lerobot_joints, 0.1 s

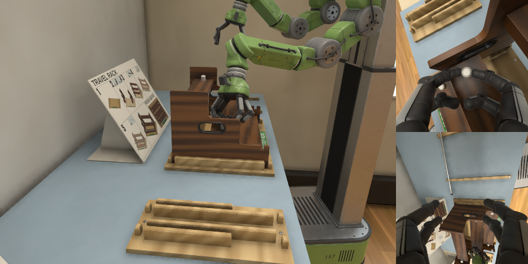R joints -15 -32 88 76 118 150 -33, 466 -93 310, 29 8 -95, -93 25 -27, 82, tips 18 -49 146, 18 49 147, -18 49 147, -18 -49 147. L joints 13 -11 53 59 124 102 -85, 528 411 124, 17 46 -87, 80 -59 -16, 13, tips 19 22 136, 18 -7 142, -18 -11 109, -18 11 108. Torso joints 757. Base. Camera 668 1262 458, -5 -92 -38, -100 5 0
{"right_j1.pos": -15.4, "right_j2.pos": -32.2, "right_j3.pos": 87.7, "right_j4.pos": 75.8, "right_j5.pos": 117.5, "right_j6.pos": 150.4, "right_j7.pos": -33.2, "right_grip.pos": 65, "right_thumb_x.pos": 18.4, "right_thumb_y.pos": -49.3, "right_thumb_z.pos": 146.3, "right_index_x.pos": 18.4, "right_index_y.pos": 48.7, "right_index_z.pos": 146.6, "right_middle_x.pos": -18.4, "right_middle_y.pos": 48.6, "right_middle_z.pos": 146.7, "right_ring_x.pos": -18.4, "right_ring_y.pos": -49.4, "right_ring_z.pos": 146.7, "left_j1.pos": 13.4, "left_j2.pos": -10.9, "left_j3.pos": 53.2, "left_j4.pos": 59.1, "left_j5.pos": 124.0, "left_j6.pos": 101.6, "left_j7.pos": -84.8, "left_grip.pos": 10, "left_thumb_x.pos": 19.5, "left_thumb_y.pos": 22.3, "left_thumb_z.pos": 136.4, "left_index_x.pos": 18.4, "left_index_y.pos": -6.8, "left_index_z.pos": 141.8, "left_middle_x.pos": -18.4, "left_middle_y.pos": -11.2, "left_middle_z.pos": 108.5, "left_ring_x.pos": -18.4, "left_ring_y.pos": 11.1, "left_ring_z.pos": 108.3, "t1.pos": 757.0, "forward.pos": 0.0, "left.pos": 0.0, "turn_left.pos": 0.0}

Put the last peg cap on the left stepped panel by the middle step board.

{"right_j1.pos": -15.4, "right_j2.pos": -32.2, "right_j3.pos": 87.8, "right_j4.pos": 75.8, "right_j5.pos": 117.5, "right_j6.pos": 150.4, "right_j7.pos": -33.2, "right_grip.pos": 65, "right_thumb_x.pos": 18.4, "right_thumb_y.pos": -50.0, "right_thumb_z.pos": 146.3, "right_index_x.pos": 18.4, "right_index_y.pos": 48.6, "right_index_z.pos": 146.6, "right_middle_x.pos": -18.4, "right_middle_y.pos": 48.5, "right_middle_z.pos": 146.7, "right_ring_x.pos": -18.4, "right_ring_y.pos": -50.2, "right_ring_z.pos": 146.6, "left_j1.pos": 13.4, "left_j2.pos": -10.9, "left_j3.pos": 53.2, "left_j4.pos": 59.1, "left_j5.pos": 124.0, "left_j6.pos": 101.6, "left_j7.pos": -84.8, "left_grip.pos": 11, "left_thumb_x.pos": 17.3, "left_thumb_y.pos": 17.3, "left_thumb_z.pos": 135.9, "left_index_x.pos": 18.4, "left_index_y.pos": -10.7, "left_index_z.pos": 141.8, "left_middle_x.pos": -18.4, "left_middle_y.pos": -11.8, "left_middle_z.pos": 108.1, "left_ring_x.pos": -18.4, "left_ring_y.pos": 11.4, "left_ring_z.pos": 108.7, "t1.pos": 757.0, "forward.pos": -0.1, "left.pos": -0.1, "turn_left.pos": 0.0}
